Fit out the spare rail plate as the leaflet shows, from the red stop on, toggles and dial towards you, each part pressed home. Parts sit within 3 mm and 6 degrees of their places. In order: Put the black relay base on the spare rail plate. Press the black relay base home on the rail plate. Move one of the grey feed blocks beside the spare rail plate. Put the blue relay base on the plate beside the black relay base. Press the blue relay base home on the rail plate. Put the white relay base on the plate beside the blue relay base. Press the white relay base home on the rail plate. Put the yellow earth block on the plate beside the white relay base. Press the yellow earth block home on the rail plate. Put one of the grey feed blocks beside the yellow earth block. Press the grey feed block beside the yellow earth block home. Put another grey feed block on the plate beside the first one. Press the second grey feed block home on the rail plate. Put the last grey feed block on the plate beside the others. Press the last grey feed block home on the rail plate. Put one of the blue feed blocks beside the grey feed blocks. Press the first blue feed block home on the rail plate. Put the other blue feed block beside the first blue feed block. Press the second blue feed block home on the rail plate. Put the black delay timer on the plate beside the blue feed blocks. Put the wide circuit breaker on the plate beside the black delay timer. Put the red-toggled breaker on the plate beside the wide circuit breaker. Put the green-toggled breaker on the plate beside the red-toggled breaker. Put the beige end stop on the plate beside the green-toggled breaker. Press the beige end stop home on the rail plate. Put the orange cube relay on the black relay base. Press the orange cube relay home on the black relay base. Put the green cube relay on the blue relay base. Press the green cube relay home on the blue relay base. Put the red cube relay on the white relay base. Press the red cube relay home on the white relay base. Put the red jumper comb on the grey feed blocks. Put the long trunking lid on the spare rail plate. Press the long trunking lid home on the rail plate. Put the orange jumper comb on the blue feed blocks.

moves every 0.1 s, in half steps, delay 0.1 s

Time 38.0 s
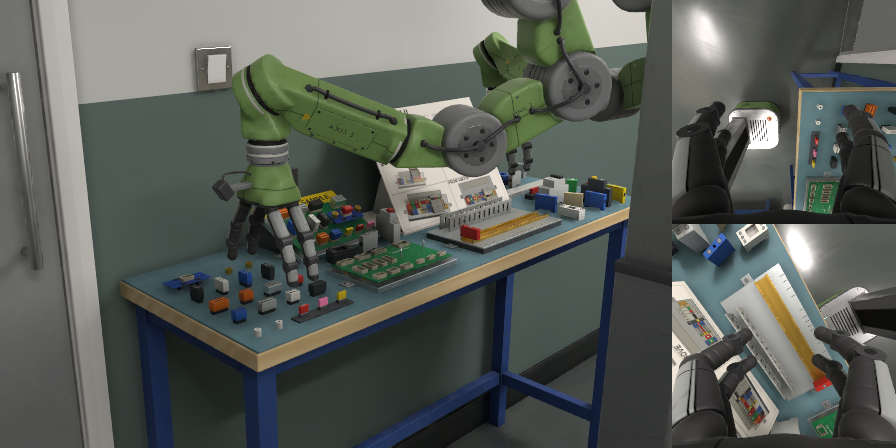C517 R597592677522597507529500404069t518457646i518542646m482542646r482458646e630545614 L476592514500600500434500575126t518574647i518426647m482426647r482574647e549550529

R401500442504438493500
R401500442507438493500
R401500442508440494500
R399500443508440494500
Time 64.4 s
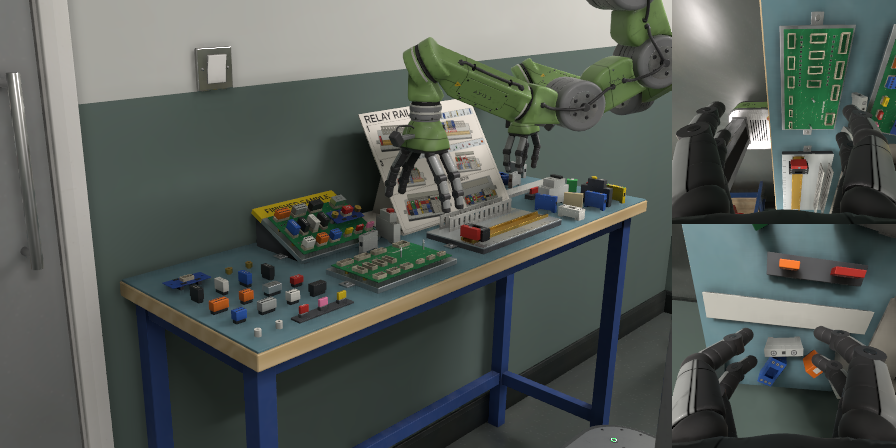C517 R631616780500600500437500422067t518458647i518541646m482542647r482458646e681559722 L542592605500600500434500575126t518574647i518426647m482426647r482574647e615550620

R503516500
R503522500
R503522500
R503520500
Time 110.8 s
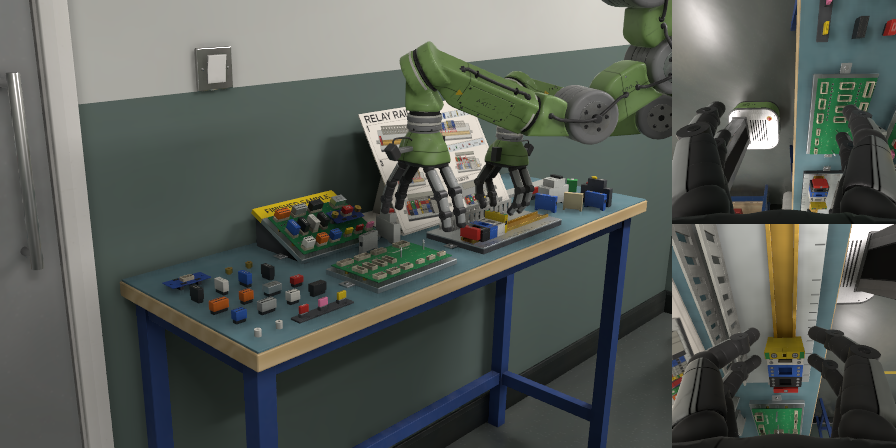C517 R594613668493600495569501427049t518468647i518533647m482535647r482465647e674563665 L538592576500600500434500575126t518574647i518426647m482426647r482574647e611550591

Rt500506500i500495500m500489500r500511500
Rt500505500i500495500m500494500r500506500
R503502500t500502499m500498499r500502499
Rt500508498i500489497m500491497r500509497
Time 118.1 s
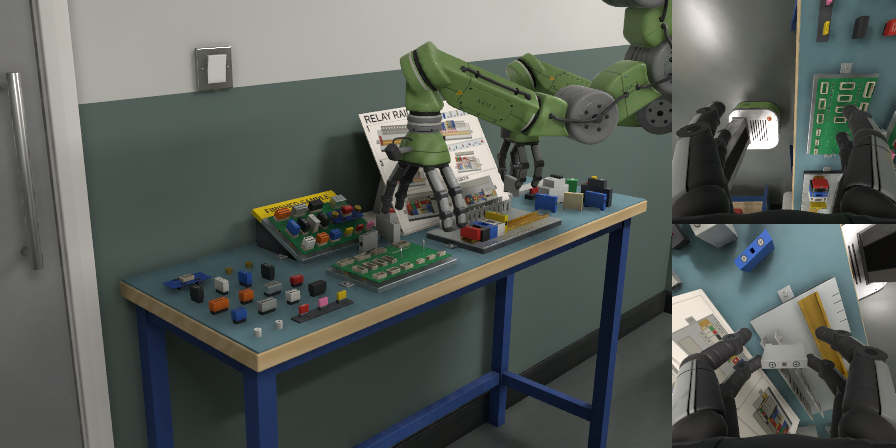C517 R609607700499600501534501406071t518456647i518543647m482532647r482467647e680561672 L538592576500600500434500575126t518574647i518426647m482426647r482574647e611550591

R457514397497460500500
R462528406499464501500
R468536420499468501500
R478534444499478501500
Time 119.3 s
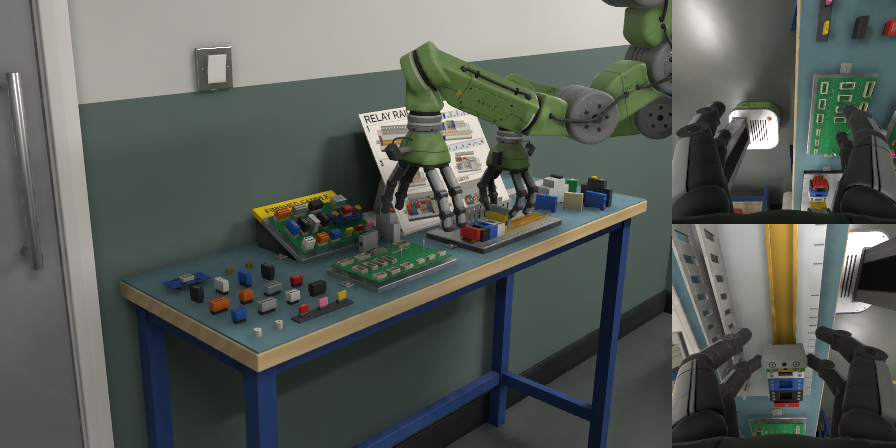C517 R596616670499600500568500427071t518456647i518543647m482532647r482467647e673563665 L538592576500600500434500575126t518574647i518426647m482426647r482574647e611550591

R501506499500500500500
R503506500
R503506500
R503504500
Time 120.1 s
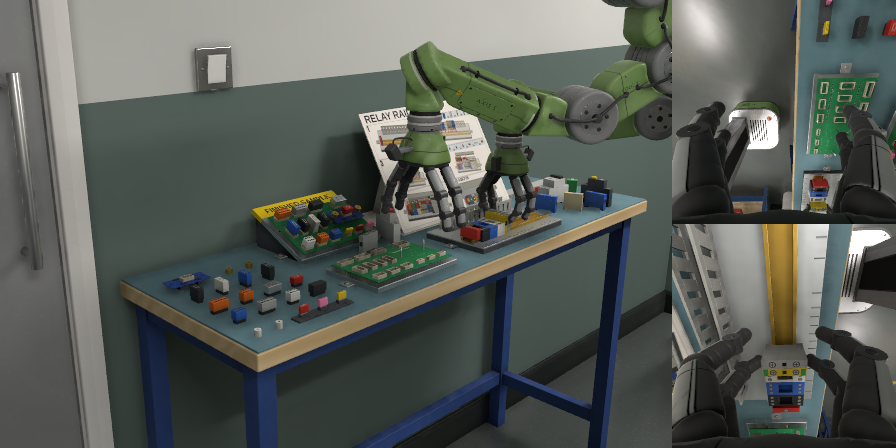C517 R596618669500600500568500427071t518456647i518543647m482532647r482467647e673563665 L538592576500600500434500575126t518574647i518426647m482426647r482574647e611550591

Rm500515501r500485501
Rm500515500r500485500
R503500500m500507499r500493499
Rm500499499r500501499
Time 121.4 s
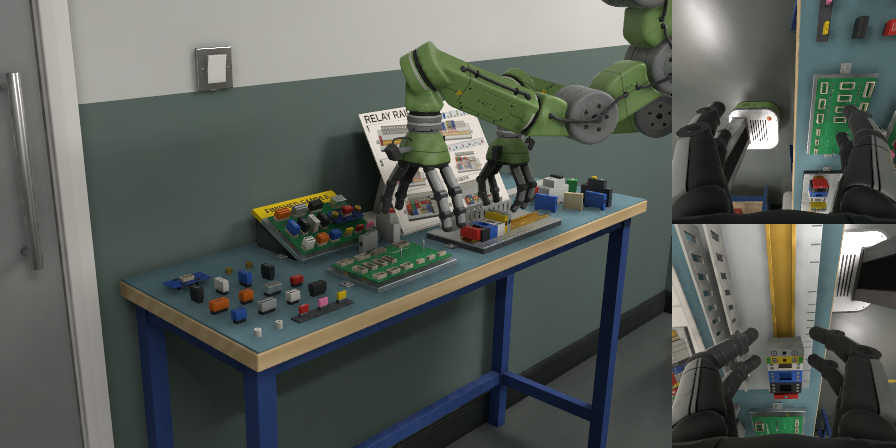C517 R596612669499600500568500427052t518466647i518534647m482535647r482465647e673561665 L538592576500600500434500575126t518574647i518426647m482426647r482574647e611550591

Rt500504499i500495499m500495499r500505499
Rt500513496i500482495m500482495r500518495
R503500500t500503500i500496500m500496500r500504500
R503500500t500507499i500491498m500491498r500509498
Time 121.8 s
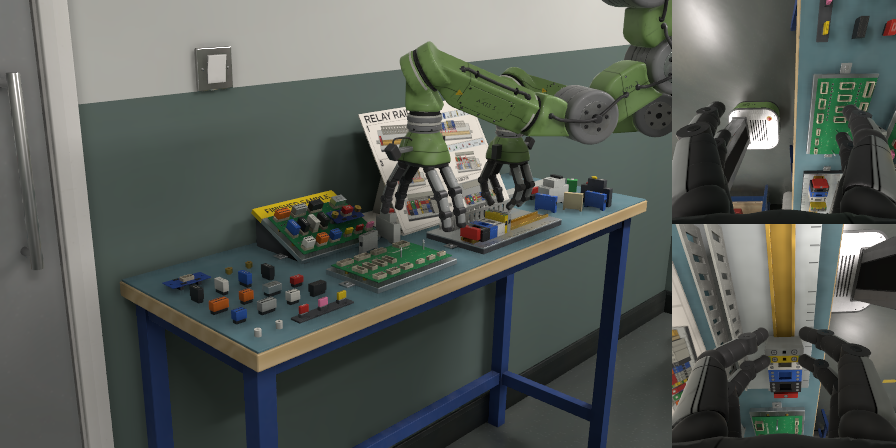C517 R596612670500600500568500427029t518477646i518522645m482522645r482477646e672561665 L538592576500600500434500575126t518574647i518426647m482426647r482574647e611550591

R503500500t500514495i500481492m500481492r500520492
R501500501501500499500t500497501i500504501m500503501r500497501
Ri500510504
hold
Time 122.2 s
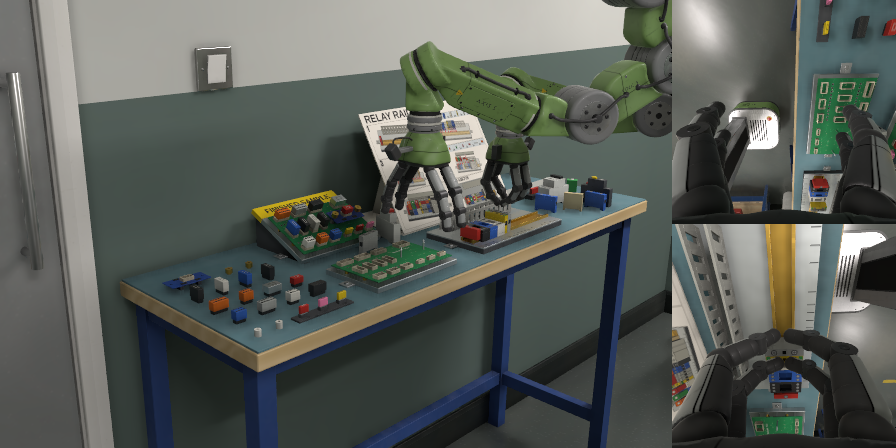C517 R596612670500600500568500427003t518488643i518508641m482508641r482492642e672561665 L538592576500600500434500575126t518574647i518426647m482426647r482574647e611550591

R504500498t500497501m500506502r500494502
R504504498
R503508500
R503512500
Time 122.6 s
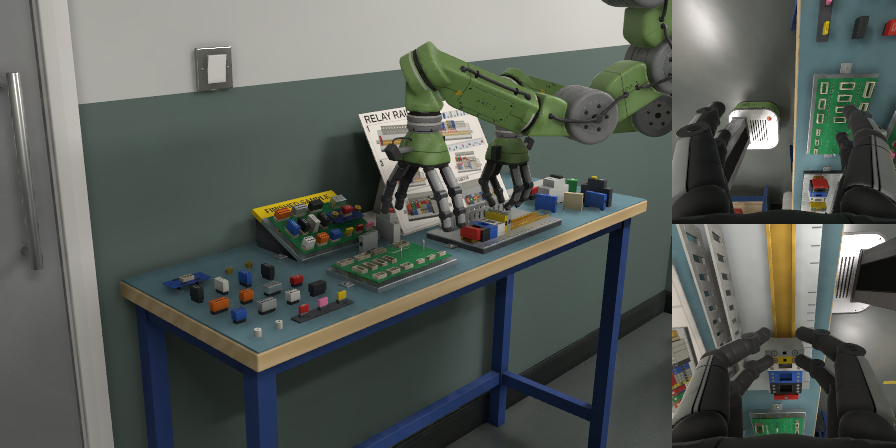C517 R596612670500600500568500427027t518479647i518521647m482521646r482479647e672561665 L538592576500600500434500575126t518574647i518426647m482426647r482574647e611550591

R503516500
R503520500
R506526500
R506530500
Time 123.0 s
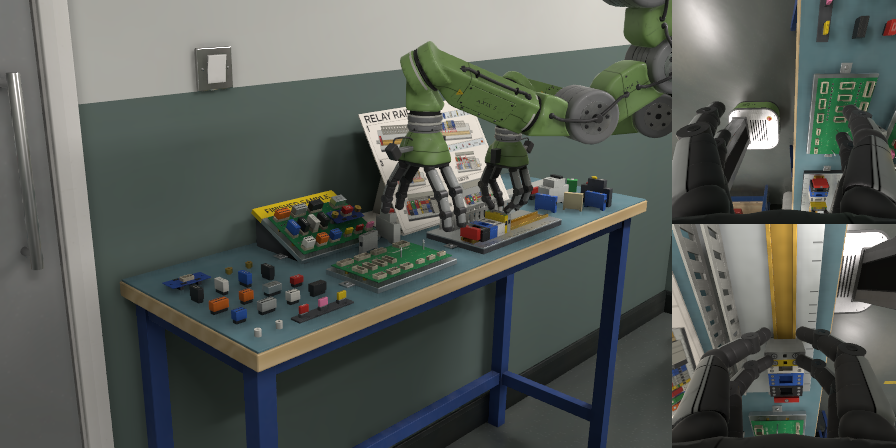C517 R595614670500600500568500427027t518479647i518521647m482522646r482479646e672562665 L538591576500600500434500575126t518574647i518426647m482426647r482574647e611550591

R506534500r500499501
Rm500500502
Rr500499502
Rm500499504
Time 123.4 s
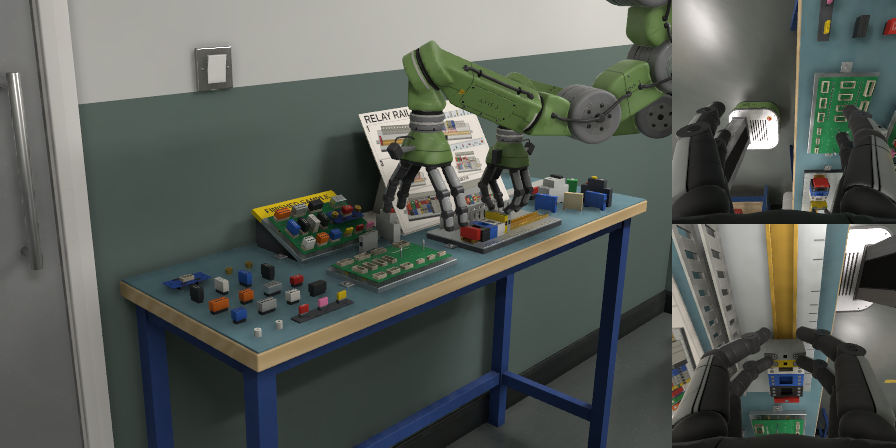C517 R595615670498600500568501427027t518478647i518521647m482522644r482479645e672562665 L539591576499600500434500575126t518574647i518426647m482426647r482574647e611550591

Rr500499503
R506530500t500496500i500504500m500503504r500495503
R506514500t500491500i500510500m500511504r500487503
R503496500t500489500i500511500m500516504r500483503
R501488501m500519503r500482502
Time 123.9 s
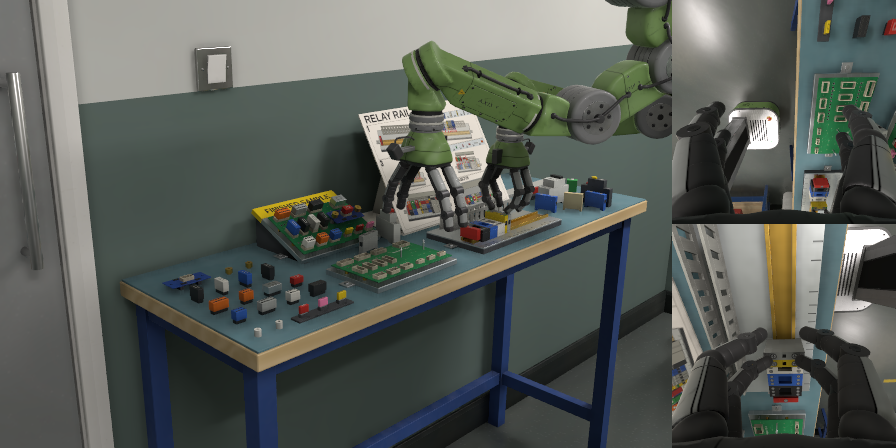C517 R596614669499600500568500427039t518472647i518527647m482521646r482477646e672562665 L539592576499600500434500575126t518574647i518426647m482426647r482574647e611550591

R501482501m500518502r500484501
R504478498m500504499r500499499
R507480498m500496498r500505499
R506486500m500494498
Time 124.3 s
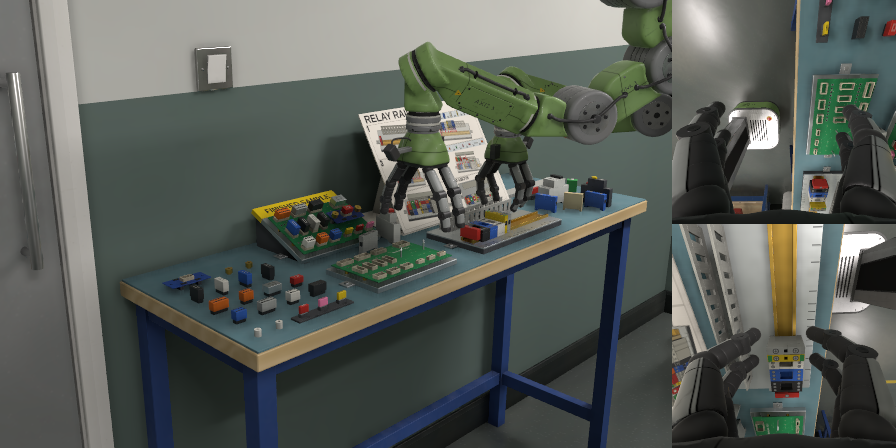C517 R595611669500600500568500427050t518467647i518533647m482538648r482462648e671561665 L538592576500600500434500575126t518574647i518426647m482426647r482574647e611550591

Rr500504499
hold
hold
hold
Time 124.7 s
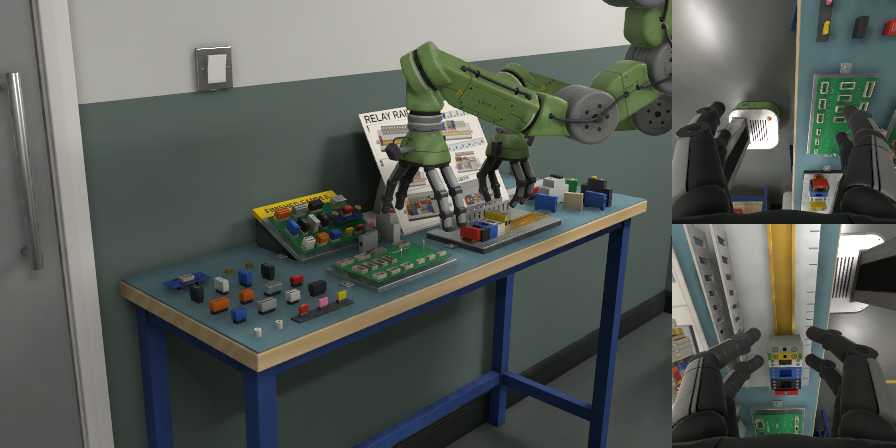C517 R596610670500600500568500427050t518467647i518533647m482534647r482467647e671560665 L538592576500600500434500575126t518574647i518426647m482426647r482574647e611550591

R504500498
B501497500
B505488500
B511474500
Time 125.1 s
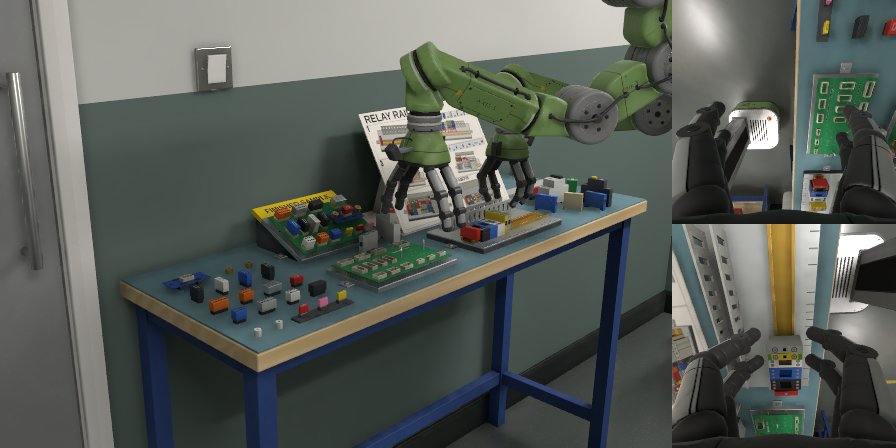C517 R596610670501600501568500427050t518467647i518533647m482534647r482467646e672561665 L538592576500600500434500575126t518574647i518426647m482426647r482574647e611550591

B517460501
B521449501
B523443500
B524441500
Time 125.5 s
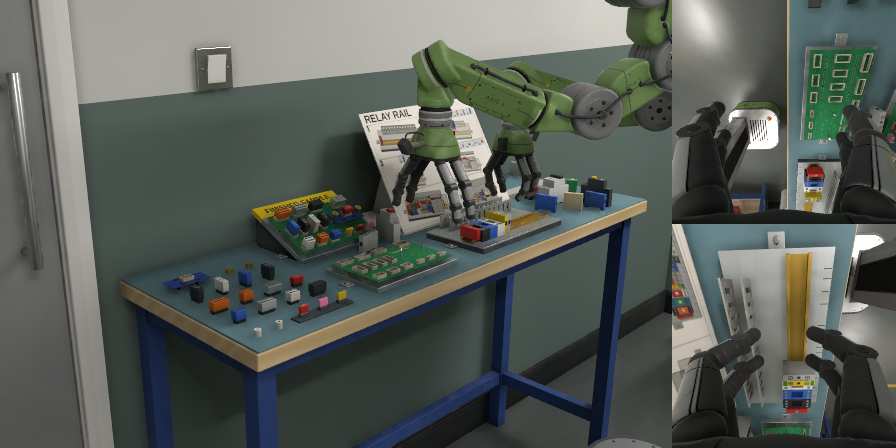C517 R603610686501600501568500427050t518467647i518533647m482534647r482467646e678561680 L546592593500600500434500575126t518574647i518426647m482426647r482574647e618550606

B523444500
B520452500
B516463500
B510476500
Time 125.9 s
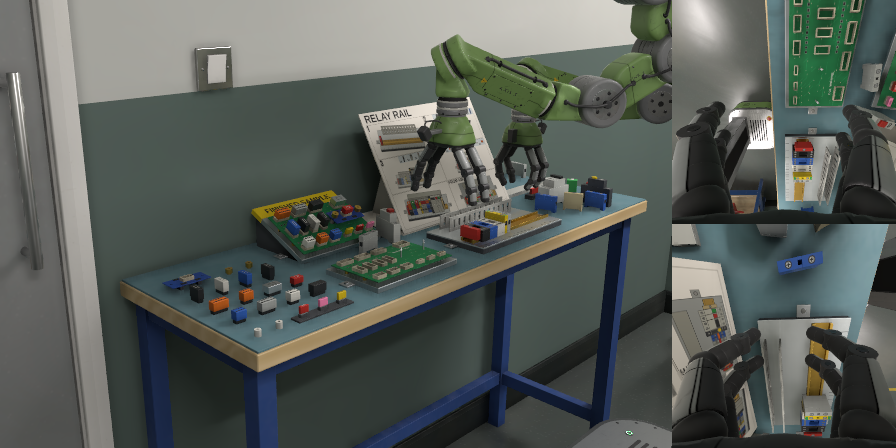C517 R613610710500600500568500427050t518467647i518533647m482534647r482467646e688561702 L556591616499600499434500575126t518574647i518426647m482426647r482574647e628550628

B505489500
hold
hold
hold
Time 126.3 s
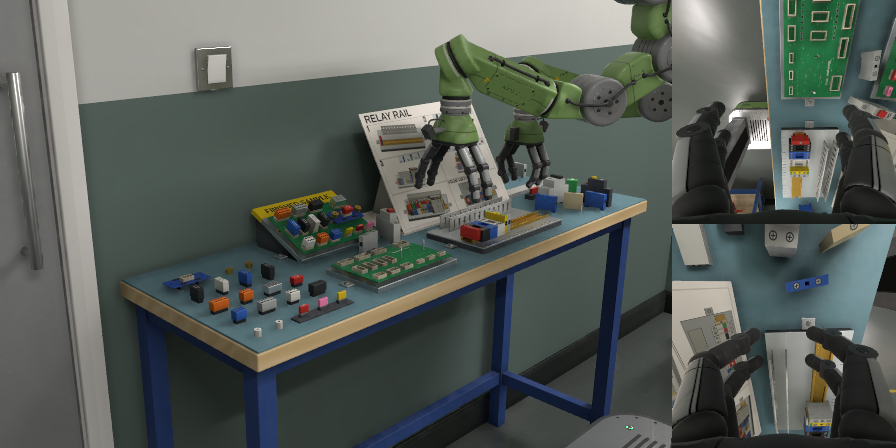C517 R615610713500600500568500427050t518467647i518533647m482534647r482467646e691561709 L558591619500600500434500575126t518574647i518426647m482426647r482574647e630550635

hold
hold
hold
hold
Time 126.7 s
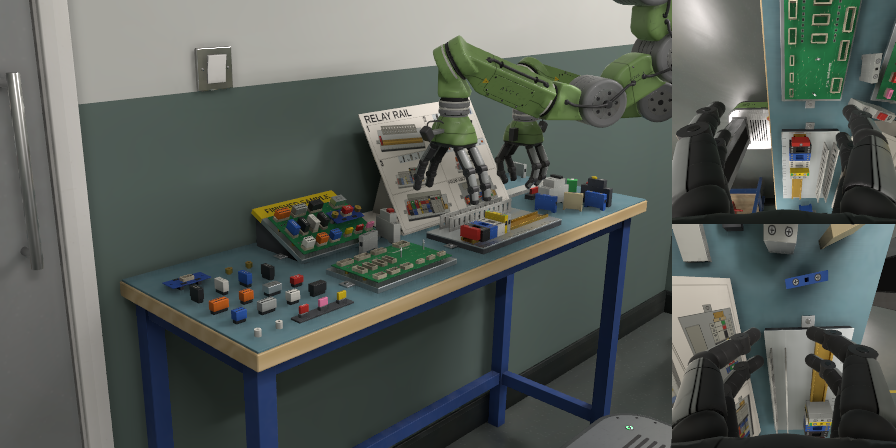C517 R615610713500600500568500427050t518467647i518533647m482534647r482467646e690561708 L557592619500600500434500575126t518574647i518426647m482426647r482574647e630550634

hold
hold
hold
R509486511t500495500i500506500m500505500r500494500
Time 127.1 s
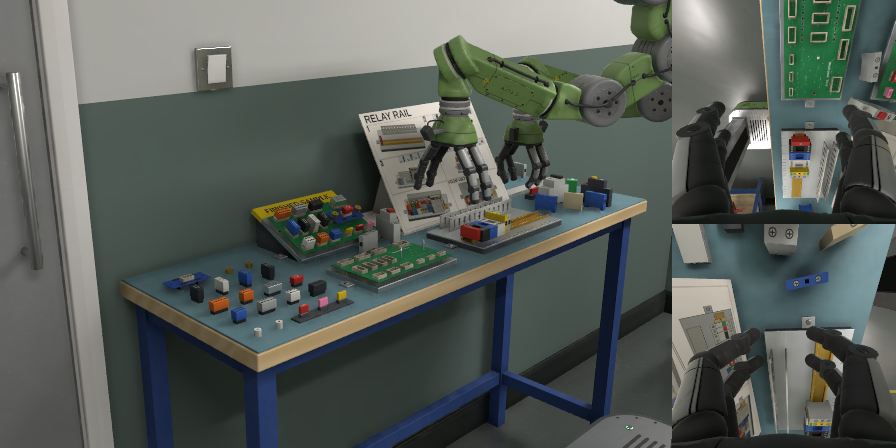C517 R615610713500600501568500427050t518467647i518533647m482534647r482467646e690561709 L557592619500600500434500575126t518574647i518426647m482426647r482574647e630550635

R516476529t500490500i500511500m500510500r500490500
R527474553500502500500
R538482574r500494500
R547490593500502500500i500502500
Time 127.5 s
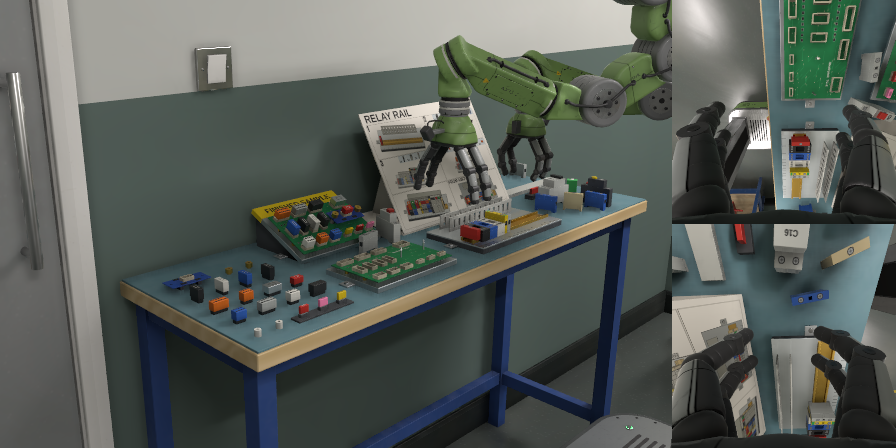C517 R618606720500600500568500426069t518458647i518542647m482542647r482458647e692560710 L557592619500600500434500575126t518574647i518426647m482426647r482574647e630550635

R551496606500504500500
R551498612
R552500614500504500500
R547500616
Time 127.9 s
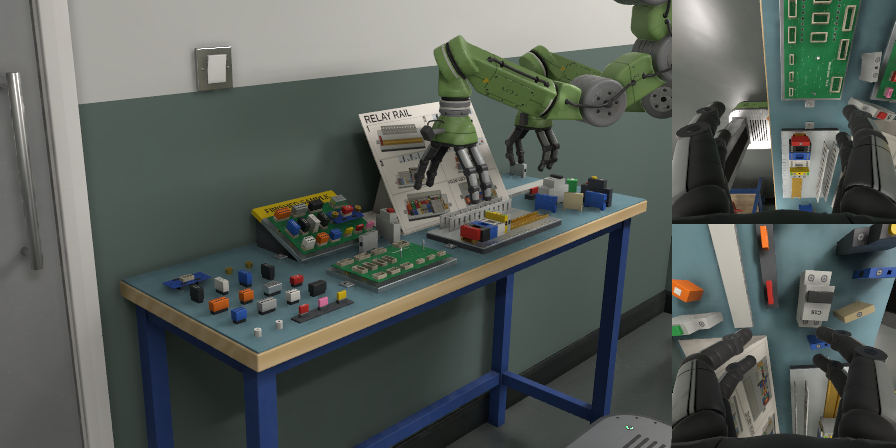C517 R628605742500600500566500425070t518457647i518543647m482543647r482457647e698560715 L557592619500600500434500575126t518574647i518426647m482426647r482574647e630550634

R544500616503504500500
R537502618503504500500
R536508619
R532512621501504499500
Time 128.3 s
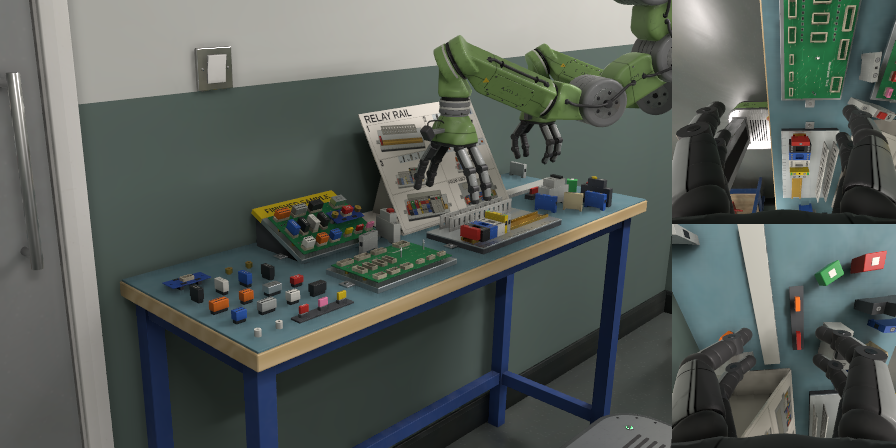C517 R636606766500600499564500423071t518457647i518543647m482543647r482457647e699559722 L557592619500600500434500575126t518574647i518426647m482426647r482574647e630550634

R530518619
R528524622503504500500
R525528620
R520526610501502501500
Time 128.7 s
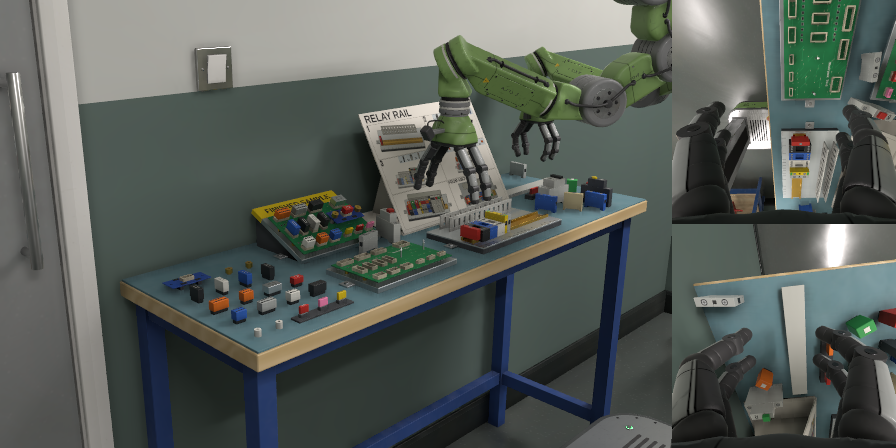C517 R642610791501600499562499422071t518457647i518543647m482543647r482457647e695556734 L557592619500600500434500575126t518574647i518426647m482426647r482574647e630550634

R517520596501502501500
R512514569
R507508542504502501500
R503504517
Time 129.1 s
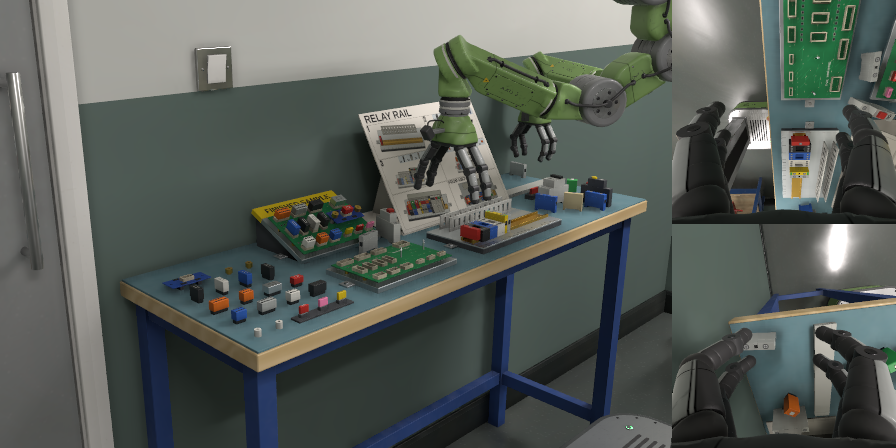C517 R645615809500600499561499421071t518457647i518543647m482543647r482457647e691552747 L557592619500600500434500575126t518574647i518426647m482426647r482574647e630550634

R502500504
hold
R500498500500500500500
R501498499
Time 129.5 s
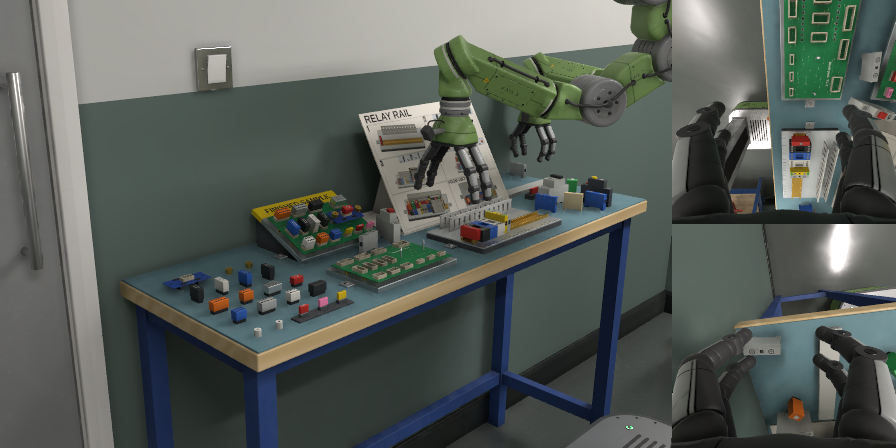C517 R645615810500600500561500421071t518457647i518543647m482543647r482457647e691552748 L558592619500600500434500575126t518574647i518426647m482426647r482574647e630550634

R501498499
Rm500491500r500489500
Rm500484500r500487500
Rm500484500r500488500
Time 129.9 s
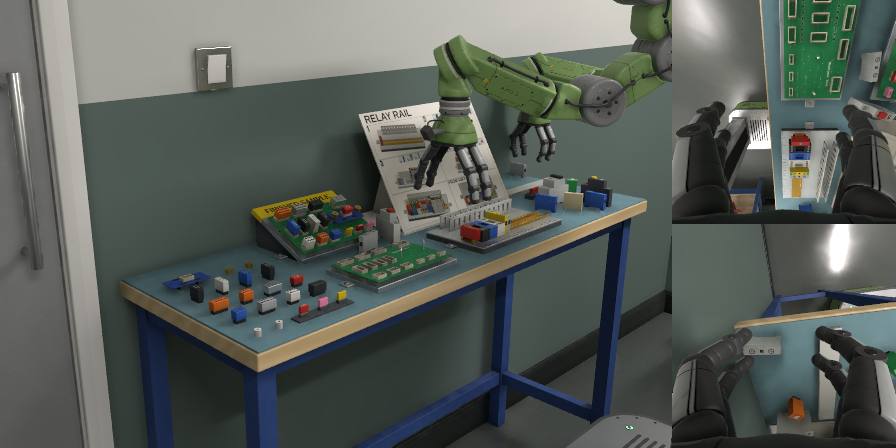C517 R645615810500600500561500421071t518457647i518543647m482539647r482451647e691551748 L557592619500600500434500575126t518574647i518426647m482426647r482574647e630550634

Rm500485500r500490500
Rm500489500r500492500
Rr500492500
Rr500493500
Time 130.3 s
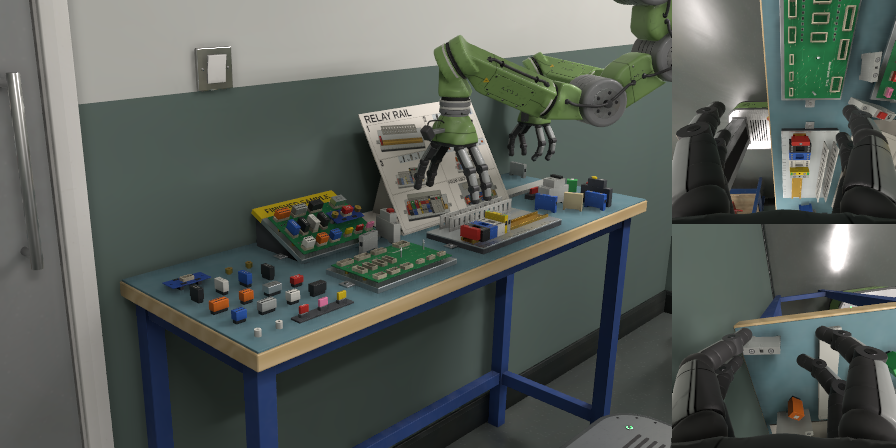C517 R645615810500600500561500421071t518457647i518543647m482522647r482438647e691551748 L558592619500600500434500575126t518574647i518426647m482426647r482574647e630550634

Rr500494500
hold
hold
R497502503
R495504506500502500500
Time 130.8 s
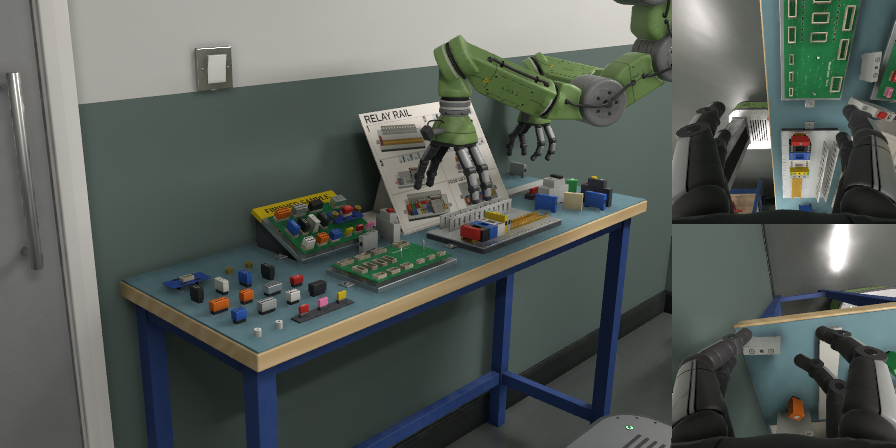C517 R645615810500600500561500421071t518457647i518543647m482520647r482431647e691551748 L557592619500600500434500575126t518574647i518426647m482426647r482574647e630550634

R493510507
R495516506
R497520503
R500522500
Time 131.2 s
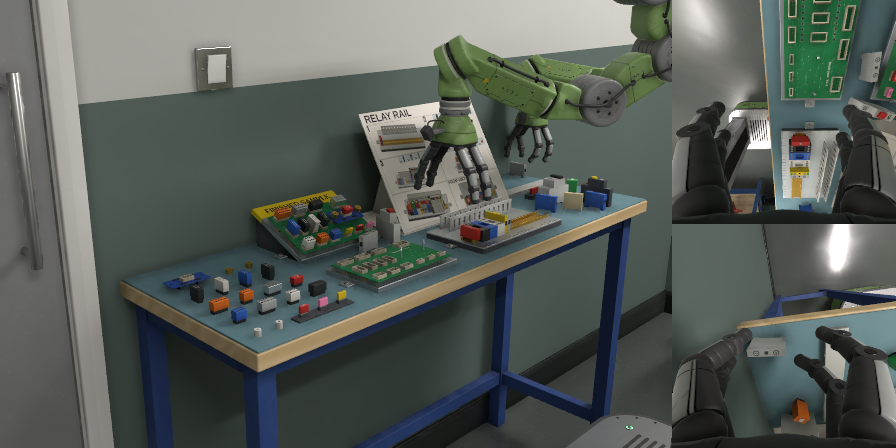C517 R643617812500600500560500420071t518457647i518543647m482520647r482431647e689550750 L557592619500600500434500575126t518574647i518426647m482426647r482574647e630550634

R501518499
R503516500
R503512500
R503508500
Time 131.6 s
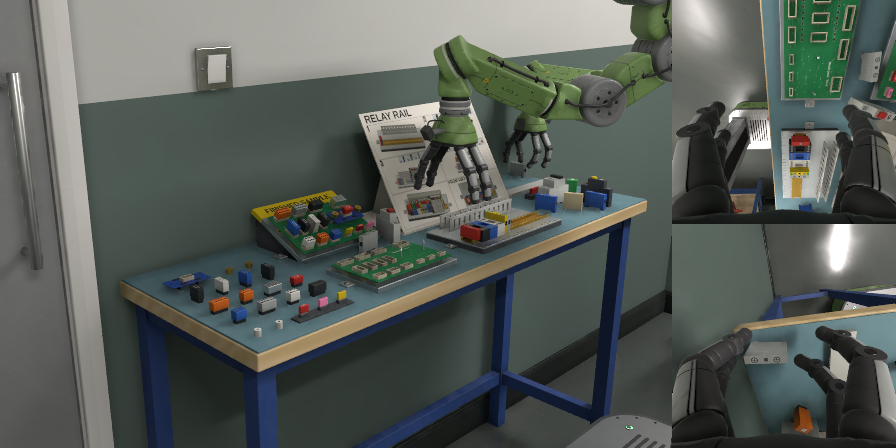C517 R643621812500600500560500420071t518457647i518543647m482520647r482431647e689551750 L558592619500600500434500575126t518574647i518426647m482426647r482574647e630550634

hold
hold
hold
Rm500491500r500504500
hold
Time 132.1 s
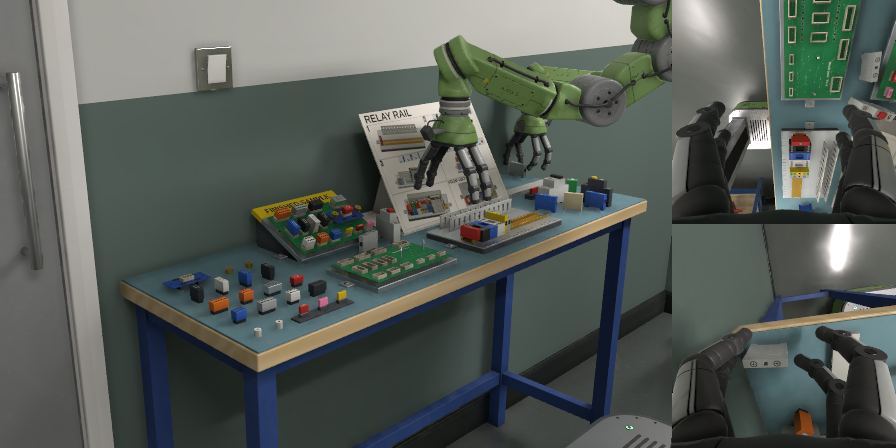C517 R643622812500600500560500420071t518457647i518543647m482519647r482431647e689551750 L557592619500600500434500575126t518574647i518426647m482426647r482574647e630550634

Rm500491499r500504500
Rm500492498r500505500
Rr500505500
Rr500505500
